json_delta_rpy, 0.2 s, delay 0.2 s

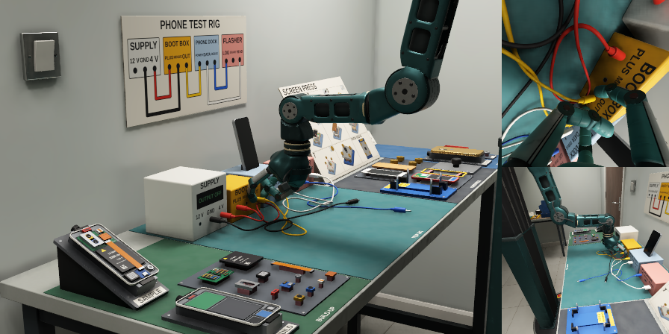R 489 22 36, 64 0 -77, 77 -1 64, 39, tips 0 30 107, 21 12 150, -26 15 153. Base. Camera -381 1265 454, 57 -79 -22, -81 -59 -1

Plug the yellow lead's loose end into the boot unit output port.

{"arm": {"grip": 0.20, "index": {"index_x": -8.4, "index_y": -5.7, "index_z": 0.7}, "middle": {"middle_x": 2.5, "middle_y": -1.0, "middle_z": -0.4}}}
